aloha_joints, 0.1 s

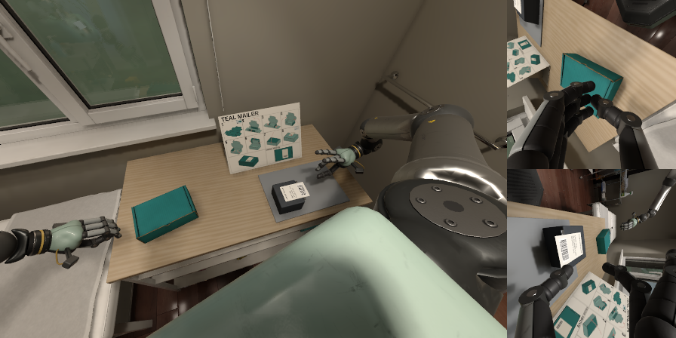R joints 72 73 -123 54 -57 91 -11, 370 -503 183, 13 92 -36, 10 35 93, 44, tips 0 -38 145, 23 103 129, 0 24 147, -23 103 129. L joints 89 67 -114 99 -37 25 48, 521 264 185, 12 -63 -77, -17 75 -64, 0, tips 0 7 145, 23 -4 146, 0 -7 147, -23 -2 146. Torso joints 837. Base. Head -30 52. Camera 120 -39 777, 53 -31 -79, -50 -87 0
[1.548, 1.171, -1.997, 1.724, -0.642, 0.430, 0.838, 0.00, 0.000, 0.007, 0.145, 0.023, -0.004, 0.146, 0.000, -0.007, 0.147, -0.023, -0.002, 0.146, 1.251, 1.275, -2.149, 0.941, -0.988, 1.590, -0.193, 0.35, 0.000, -0.038, 0.145, 0.023, 0.103, 0.129, 0.000, 0.024, 0.147, -0.023, 0.103, 0.129, 0.837, 0.000, 0.000, 0.000, -0.522, 0.908]

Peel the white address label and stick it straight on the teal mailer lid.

[1.548, 1.173, -1.997, 1.726, -0.641, 0.429, 0.837, 0.00, 0.000, 0.005, 0.144, 0.023, -0.004, 0.146, 0.000, -0.004, 0.146, -0.023, -0.002, 0.146, 1.126, 1.184, -2.179, 0.769, -0.859, 1.730, -0.165, 0.24, 0.000, -0.026, 0.145, 0.023, 0.102, 0.130, 0.000, 0.021, 0.147, -0.023, 0.102, 0.129, 0.837, 0.000, 0.000, 0.000, -0.521, 0.908]
